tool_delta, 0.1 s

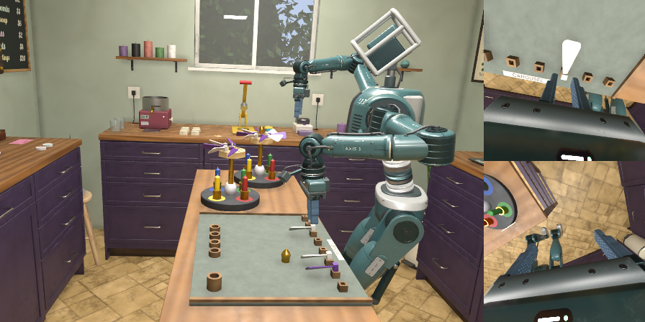R 270 228 1863, 0 100 0, 24 0 97, 110. L 218 423 1068, 9 100 1, -6 0 100, 27. Base. Camera 1368, 1 24 97, 100 -4 0

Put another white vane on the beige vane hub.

L501501506 B500500500
